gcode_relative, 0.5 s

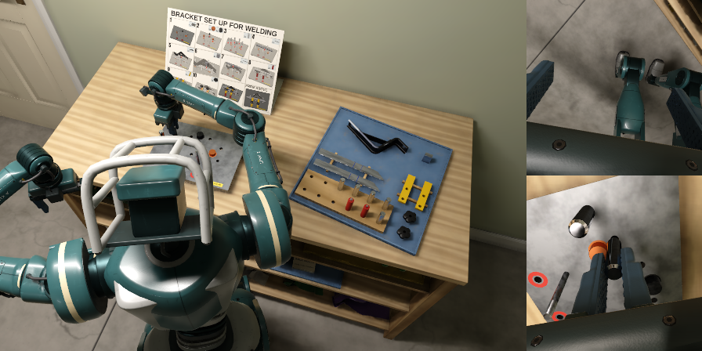R 583 -60 88, 0 0 -100, 83 -55 0, 15. L 347 269 156, 0 0 -100, 0 -100 0, 110. Base. Camera -363 -70 1200, 52 -17 -84, -29 -96 1

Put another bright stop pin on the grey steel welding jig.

T1 G91 G1 X0.2 Y-1.1 Z-13.8 A0.5 B0.1 C0.0 S0.0
